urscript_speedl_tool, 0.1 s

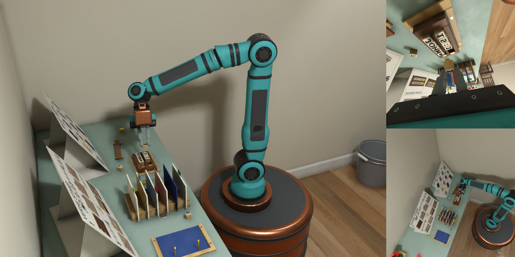R -208 849 1341, 13 73 -68, 98 2 21, 19. Camera 960, 0 50 86, 100 1 0

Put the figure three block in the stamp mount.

speedl(in_tool([0.055, 0.005, 0.094, -0.08, -0.04, -0.10]), a=5)
rq_move(255)
